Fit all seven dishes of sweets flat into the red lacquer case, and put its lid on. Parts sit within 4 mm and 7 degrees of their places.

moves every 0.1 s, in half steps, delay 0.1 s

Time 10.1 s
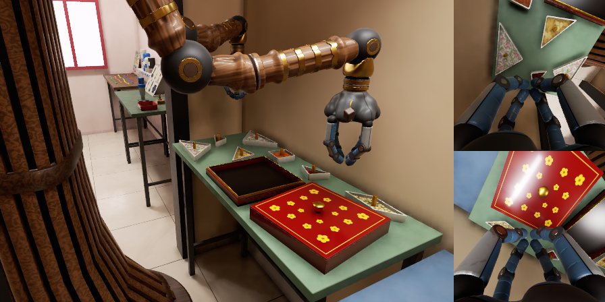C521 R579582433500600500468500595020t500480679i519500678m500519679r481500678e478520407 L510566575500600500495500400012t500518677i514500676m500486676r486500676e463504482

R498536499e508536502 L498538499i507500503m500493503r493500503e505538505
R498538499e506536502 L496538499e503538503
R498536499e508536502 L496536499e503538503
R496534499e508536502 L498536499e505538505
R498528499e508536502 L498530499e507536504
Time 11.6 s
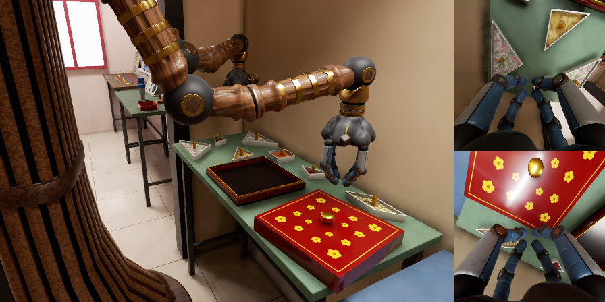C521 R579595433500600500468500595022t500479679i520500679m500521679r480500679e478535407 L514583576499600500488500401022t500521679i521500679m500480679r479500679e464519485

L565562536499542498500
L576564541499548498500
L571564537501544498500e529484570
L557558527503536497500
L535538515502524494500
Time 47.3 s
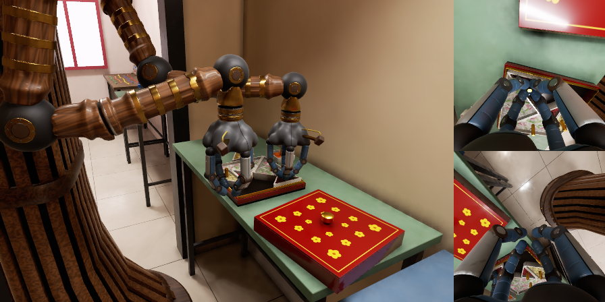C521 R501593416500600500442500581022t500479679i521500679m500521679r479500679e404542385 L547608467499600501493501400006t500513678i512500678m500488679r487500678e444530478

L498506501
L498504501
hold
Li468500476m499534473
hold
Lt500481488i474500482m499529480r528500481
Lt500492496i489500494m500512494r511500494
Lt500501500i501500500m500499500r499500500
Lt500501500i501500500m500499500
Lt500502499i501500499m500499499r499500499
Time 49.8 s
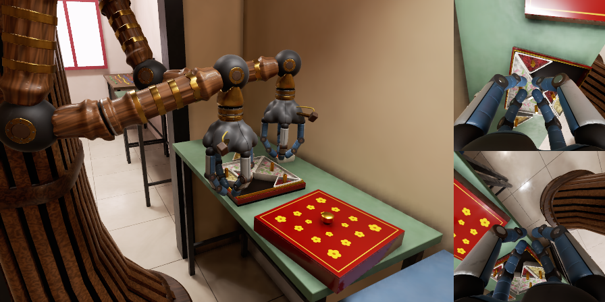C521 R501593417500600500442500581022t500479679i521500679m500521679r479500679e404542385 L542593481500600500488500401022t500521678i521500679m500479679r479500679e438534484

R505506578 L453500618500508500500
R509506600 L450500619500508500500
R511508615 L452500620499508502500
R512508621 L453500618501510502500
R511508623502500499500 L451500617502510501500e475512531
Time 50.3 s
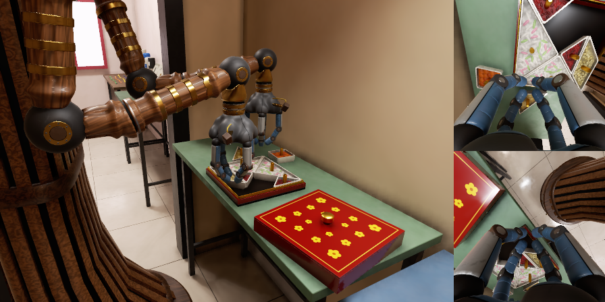C521 R504596442499600499442500581022t500479679i521500679m500521679r479500679e415544389 L530593510500600500481500402022t500521678i521500679m500479679r479500679e429540495

R509506622 L451500617500508500500
R510506620 L451500617500508500500
R512508621 L453500618502508501500
R511508623 L453500616502508501500
R511508623 L453498616500508500500
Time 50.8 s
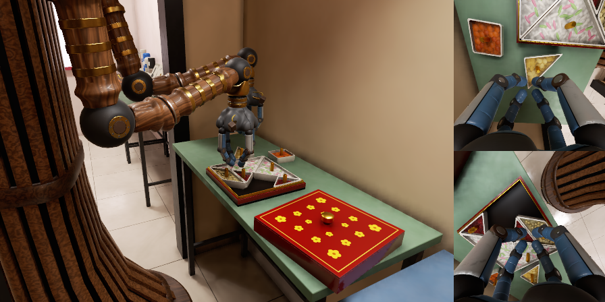C521 R508599479500600499442501581022t500479679i521500679m500521679r479500679e440545403 L516593547500600500472500404022t500521678i521500679m500479679r479500679e422543506

R512508621 L451498617500508500500
R512506621 L451498615502508501500
R510506620 L451498615502508501500
R512506621 L452498614502510501500
R512506619 L454498612502510501500
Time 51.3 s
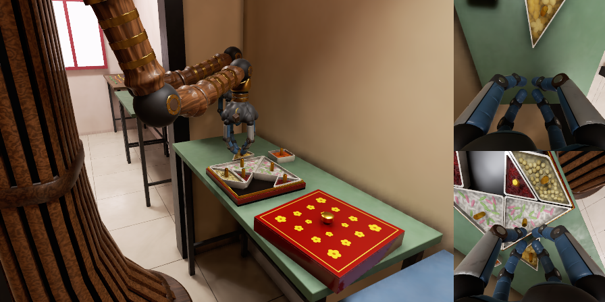C521 R512601510500600499442501581022t500479679i521500679m500521679r479500679e458540418 L505593577500600499464499407022t500521678i521500679m500479679r479500679e424542511

R510506606 L459498603502506501500e541486523
R508506589 L465498588502506501500e540486523
R506502557 L475496556e527490517
R503500528 L487494528504502501500
R498498506 L494496507
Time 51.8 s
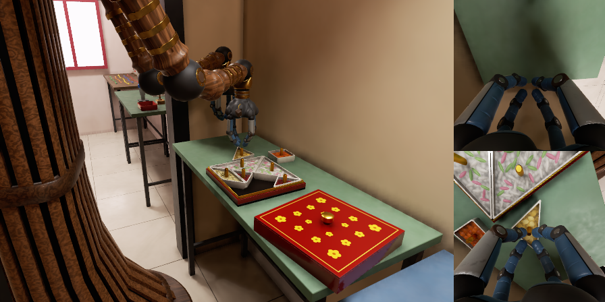C521 R514603534500600499442501581022t500479679i521500679m500521679r479500679e471529439 L495593600500600498459499409022t500521678i521500679m500479679r479500679e433539518

R498496499
hold
L501498498
hold
hold
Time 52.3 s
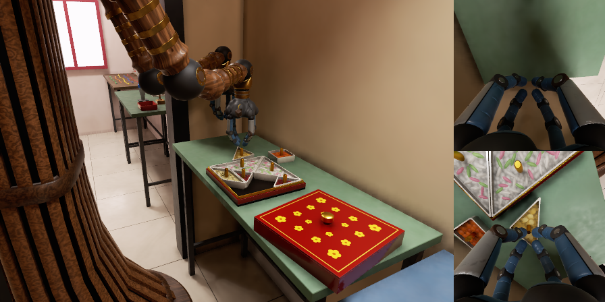C521 R514603535500600500442500581022t500479679i521500679m500521679r479500679e471528439 L495593601500600500458500409022t500521678i521500679m500479679r479500679e433539518

R499498496 L499498496
R500498494 L500496492
R500498494
hold
hold
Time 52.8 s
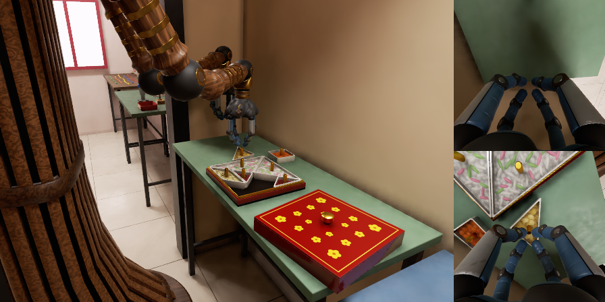C521 R515603534500600500442500581022t500479679i521500679m500521679r479500679e471529439 L495593600500600500458500409022t500521678i521500679m500479679r479500679e433539518

R499506498
R499516498
R499526498
R501532498
R499528498
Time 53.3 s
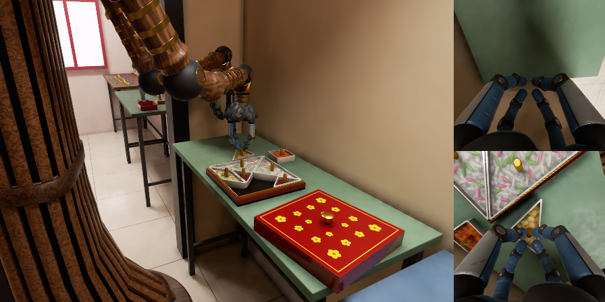C521 R515609535500600500442500581022t500479679i521500679m500521679r479500679e471528440 L495593600500600500458500409022t500521678i521500679m500479679r479500679e433539518

R499518498
R499508498
hold
hold
Rt500503500i497500500m500498500r502500500
Rt500505500i494500500m500496500r504500500
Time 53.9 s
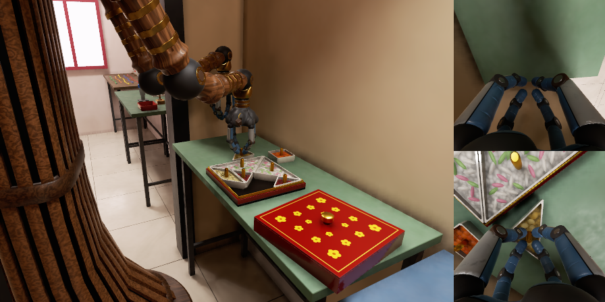C521 R515612535500600500442500581021t500480679i520500679m500521679r480500679e471528440 L495593600500600500458500409022t500521678i521500679m500479679r479500679e433539518

Rt500505500m500496500r504500500
Rt500505500i494500499m500495500r505500500
Rt500505500i494500499m500495500r505500500
Rt500500499i499500500m500495500r505500500
Rt500499499m500495500r501500500
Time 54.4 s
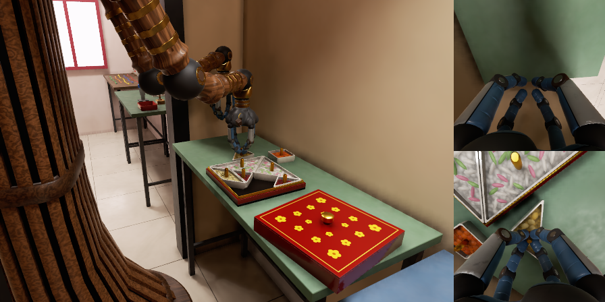C521 R515612535500600500442500581010t500486680i515501680m500515679r485500679e471528440 L495593600500600500458500409022t500521678i521500679m500479679r479500679e433539518

Rt500511494i486499491m500487492r513500492
Rt500519490i475500484m500478485r523500485
Rt500520489i473500482m500476483r525500483
R499494496 L499498496
R499480496500502500500t500517490i475499484 L502500492
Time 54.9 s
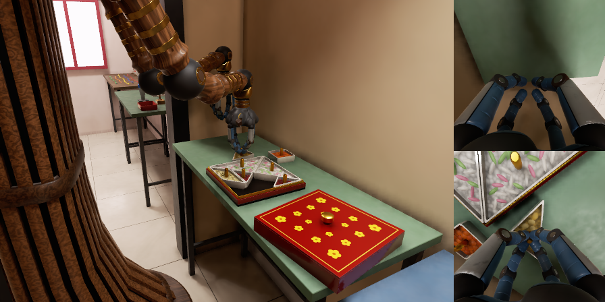C521 R515612535500600500442500581007t500488678i513501678m500513679r487500678e471528440 L496593600500600500458500409022t500521678i521500679m500479679r479500679e433539518

R500462494500504500500 L510500484
R498434477500514500500 L530504462
R497414456500526500500t500518489i473499482m500474482r526499483 L550508443
R497426431498542499500t500521487i470498479m500471479r529499480 L565508424
R498452411498554499500t500523485i467498476m500468476r532499477 L575508412
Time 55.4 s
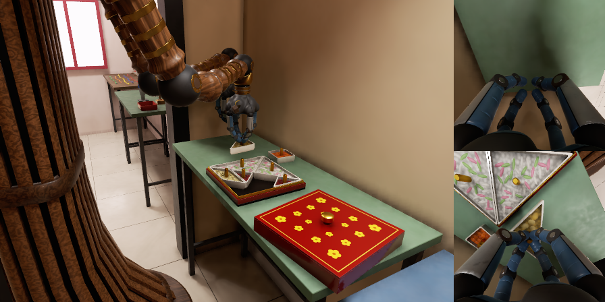C521 R515596528501600501455499589006t500488678i513501678m500513679r487500678e469532434 L504595591500600500459500409022t500521678i521500679m500479679r479500679e433539516

R497476400498560501500t500524484i466499474m500466474r533499475 L579510409
R498492398498564501500 L579510409
R497500400498564501500 L581510410
R496502398498564501500 L579510409e541482469
R496502398498564501500 L579508409e546478466
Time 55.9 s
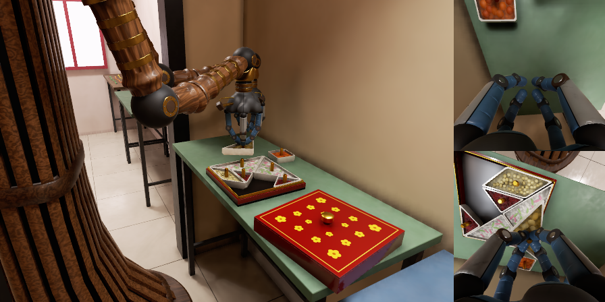C521 R514592498500600501518499598006t500488678i513501678m500513678r487500678e454542415 L529599564499600500459500409022t500521678i521500679m500479679r479500679e441536507

R496500398498564499500 L579508409501500498500
R498500398498564499500 L579508409
R498500398498564501500 L577510411
R497502400498562501500 L570510421
R496508404498560499500 L556508436
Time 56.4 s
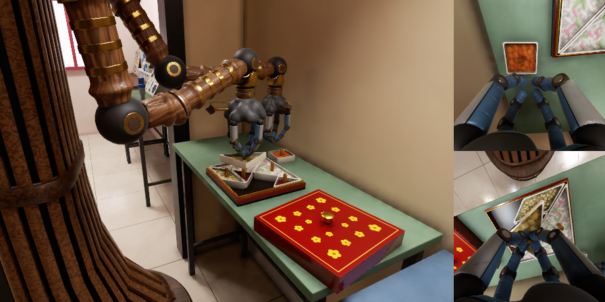C521 R513592470500600500572500570006t500488678i513501678m500513678r487500678e439546401 L551602539499600500459500409022t500521678i521500679m500479679r479500679e454529500

R496526418498552499500 L533504461
R495542439498540499500 L515502481
R496538466498522499500i466498475m501466474
R498524485498508499500 L500498500
R497512495 L498498501
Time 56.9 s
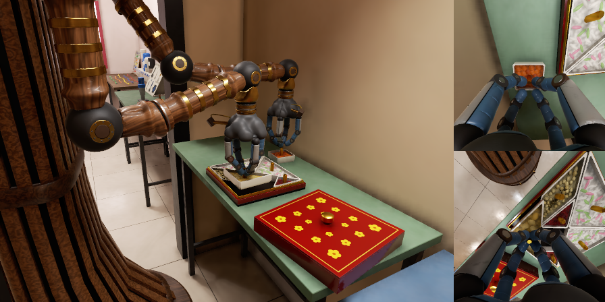C521 R513601456500600500590500544006t500488678i513501678m500513678r487500678e430546395 L556603533500600500459500409022t500521678i521500679m500479679r479500679e458527498

hold
R498498501500500500500
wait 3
L498498501
R499498502
L496498501
hold
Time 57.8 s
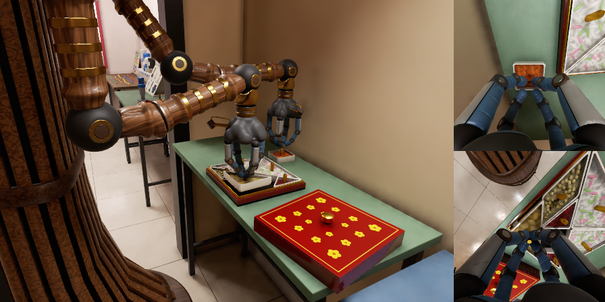C521 R513601456500600499590500544006t500488678i513501678m500513678r487500678e430546395 L556603534500600500459500409022t500521678i521500679m500479679r479500679e457527498

hold
hold
R496498499 L498502499
R496502499499500502500 L500506500
R499506498 L499508502
R499508498 L499508502
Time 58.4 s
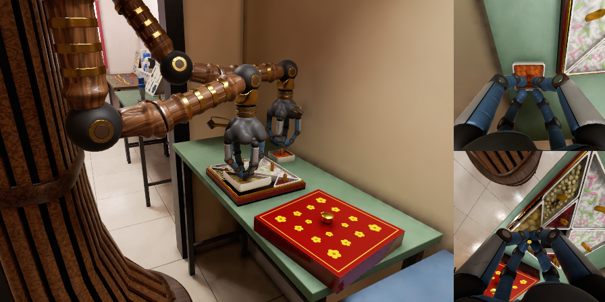C521 R513602456499600499590501544006t500488678i513501678m500513678r487500678e430546395 L556604534500600500459500409022t500521678i521500679m500479679r479500679e457527498

R496508499 L498510499
R498508501 L498510499
R498508499 L498508501
R498508499 L498508501
R498508499 L498510499
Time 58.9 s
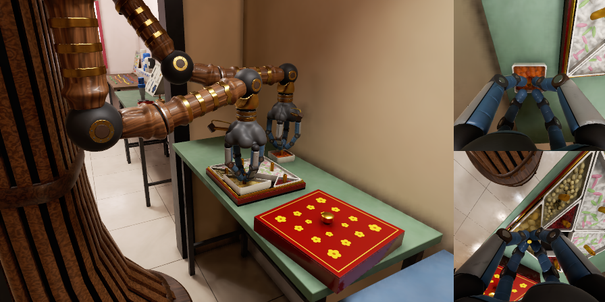C521 R513605456499600499590502544006t500488678i513501678m500513678r487500678e430546395 L556607534500600500459500409022t500521678i521500679m500479679r479500679e458527499

R498508499 L498510499
R498508499 L498508499
R498508499 L496508499
R498506499 L496510499
R498506499 L498510499
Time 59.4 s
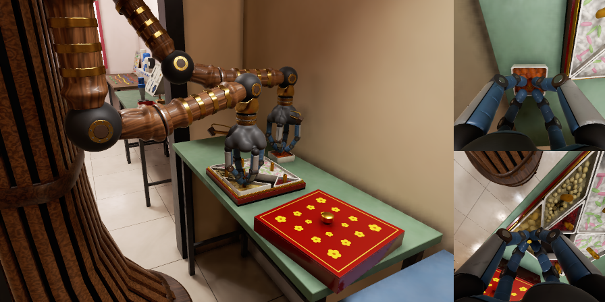C521 R513608456499600499590502544006t500488678i513501678m500513678r487500678e430546395 L556611534500600500459500409022t500521678i521500679m500479679r479500679e458527500

R498508501 L498506499
R498508501
R498504499
hold
R498500499t501523485i466497476m501466473r533498476
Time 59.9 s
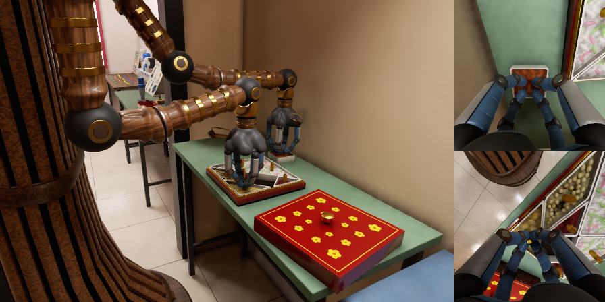C521 R513610456499600499590501544006t500488678i513501678m500513678r487500678e430546394 L556612534500600500459500409022t500521678i521500679m500479679r479500679e458526500

hold
R498498499
R498500499t500512493i482499489m501481488r518499489 Lt500496500i495500500m500504500r505500500
Rt500501500i500500499m500500501r501500500
Rt500499500i501500500m500501500r499500500 Lt500496500i494500499m500505500r506500499
Rt500499500i501500500m500501500r499500500 Lt500496500i494500499m500505500r506500499
Rt500498499i501500499m500501499r498500499 Lt500496500i495500500m500505500r505500500
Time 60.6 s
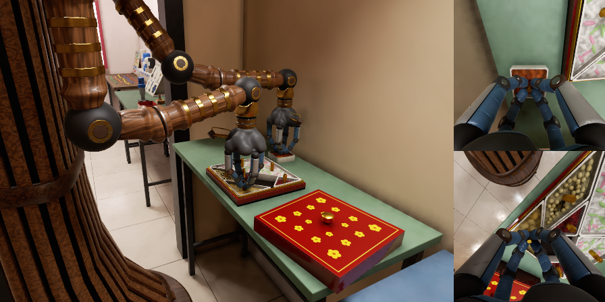C521 R513610456499600499590501544010t500486679i515501679m500515679r485500679e430546394 L556612534500600500459500409013t500516678i516500679m500483679r484500679e458526500

Rt500498499i502500499m500502499r498500499 Lt500496500i500499500m500505500r502500500
Rt500494499i506500499m500506499r494500499 Lt500496498i493500497m500506497r506500497
Rt500495500m500506500r494500500 Lt500487492i480500487m500519487r520500487
Ri504499501m500504501r496500501 Lt500480486i468500478m500530478r530500478
Lt500484489i474500483m500525483r525500483
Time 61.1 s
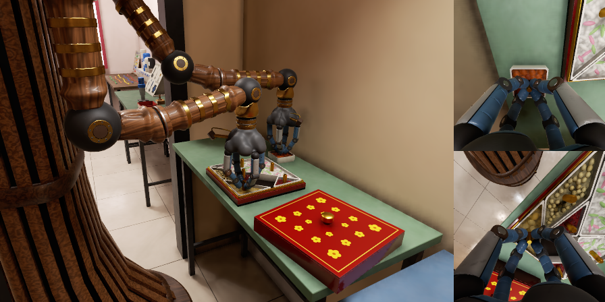C521 R513610456499600499590501544020t500480678i519501678m500519678r481500678e430546394 L556612534500600500459500409008t500514679i514500679m500486679r487500679e458526500

R498488499 Lm500524484
R498472499 Lr524500484
R498458499 L498488499
R498448499 L499472498
R503456495 L493448486500504500500
